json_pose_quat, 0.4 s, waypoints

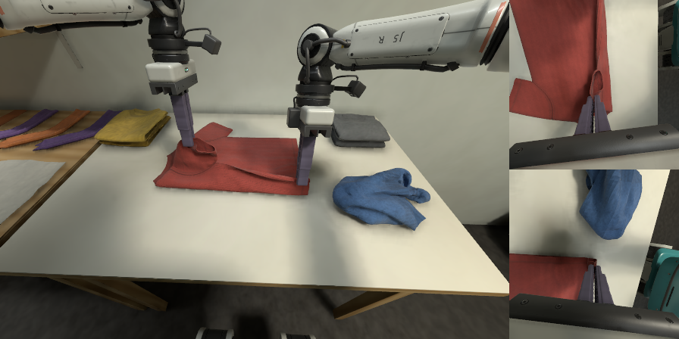R 446 -92 48, -34 -1 -94, -94 -1 34, 4. L 511 182 101, -20 0 -98, -98 -1 20, 4. Base. Head 3 46. Camera 151 4 377, 70 3 -72, 5 -100 0
{"right": {"position": [0.446, -0.092, 0.048], "rotation": [0.122, 0.702, -0.692, -0.119], "gripper": 0.004}, "left": {"position": [0.511, 0.182, 0.101], "rotation": [0.071, 0.708, -0.699, -0.072], "gripper": 0.004}, "base": [0.000, 0.000, 0.000], "head": [0.050, 0.798]}

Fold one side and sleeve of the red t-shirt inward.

{"right": {"position": [0.458, -0.091, 0.042], "rotation": [0.158, 0.694, -0.685, -0.154], "gripper": 0.006}, "left": {"position": [0.541, 0.184, 0.066], "rotation": [0.098, 0.705, -0.695, -0.100], "gripper": 0.006}}
